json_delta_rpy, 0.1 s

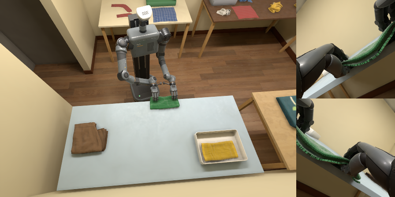R 551 -16 27, 75 -16 -64, 63 -14 77, 13, tips 17 34 122, 25 62 123, 6 65 124, -14 62 121. L 583 157 22, 74 -15 -65, -64 13 -76, 12, tips 18 -35 121, 25 -63 123, 6 -64 123, -14 -62 121. Base. Camera 1178 -291 1329, -45 13 -88, 29 96 0

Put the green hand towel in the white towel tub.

{"right": {"grip": 0.09, "index": {"index_x": -0.1, "index_y": -1.3, "index_z": -0.3}, "middle": {"middle_x": 0.0, "middle_y": -1.0, "middle_z": 0.1}}, "left": {"grip": 0.09, "thumb": {"thumb_x": -0.1, "thumb_y": -1.1, "thumb_z": 0.2}, "index": {"index_x": -0.2, "index_y": 1.4, "index_z": 0.1}, "middle": {"middle_x": 0.0, "middle_y": 1.1, "middle_z": 0.2}}}
